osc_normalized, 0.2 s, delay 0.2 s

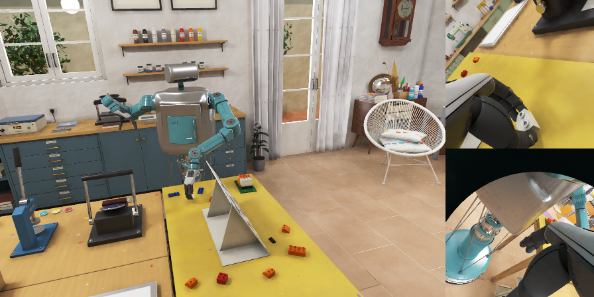R 103 -399 290, 1 0 -100, 0 100 0, 96, tips 15 -12 123, 21 106 124, 4 106 125. L 585 147 37, 0 0 -100, -100 1 0, 27, tips 15 -26 124, 21 -67 125, 4 -67 125. Base. Camera 1879 526 756, -94 -14 -33, -13 99 -5

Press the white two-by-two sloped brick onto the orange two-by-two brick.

[0.000, 0.000, 0.000, 0.000, 0.000, 0.000, -1.00, 0.000, 0.000, 0.000, 0.000, 0.000, 0.000, 0.000, 0.000, 0.000, -0.243, 0.255, 0.037, 0.006, 0.012, -0.300, 0.75, 0.000, 0.000, 0.000, 0.000, 0.000, 0.000, 0.000, 0.000, 0.000, 0.000, 0.000, 0.000]
